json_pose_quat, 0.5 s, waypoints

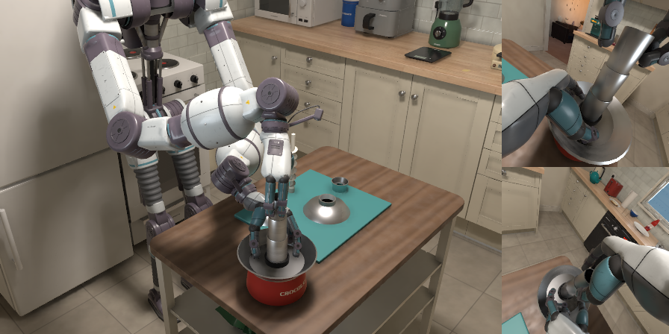R 835 -191 266, -2 5 -100, 61 -79 -5, 43, tips 21 23 153, 30 87 155, 5 87 155. L 817 -183 103, 60 -48 -64, -63 -78 0, 54, tips 25 -7 153, 23 -108 155, 9 -54 91. Base. Camera 1543 -893 929, -66 57 -49, 66 75 -1
{"right": {"position": [0.835, -0.191, 0.266], "rotation": [0.026, -0.946, -0.322, 0.001], "gripper": 0.043, "thumb": [0.021, 0.023, 0.153], "index": [0.030, 0.087, 0.155], "middle": [0.005, 0.087, 0.155]}, "left": {"position": [0.817, -0.183, 0.103], "rotation": [0.141, 0.853, -0.304, 0.400], "gripper": 0.054, "thumb": [0.025, -0.007, 0.153], "index": [0.023, -0.108, 0.155], "middle": [0.009, -0.054, 0.091]}, "base": [0.000, 0.000, 0.000]}

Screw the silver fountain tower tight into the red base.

{"right": {"position": [0.833, -0.190, 0.268], "rotation": [0.020, -0.652, -0.758, 0.008], "gripper": 0.047, "thumb": [0.021, 0.024, 0.153], "index": [0.030, 0.092, 0.155], "middle": [0.005, 0.091, 0.154]}, "left": {"position": [0.818, -0.183, 0.095], "rotation": [0.142, 0.856, -0.302, 0.394], "gripper": 0.055, "thumb": [0.021, -0.007, 0.153], "index": [0.021, -0.109, 0.154]}}
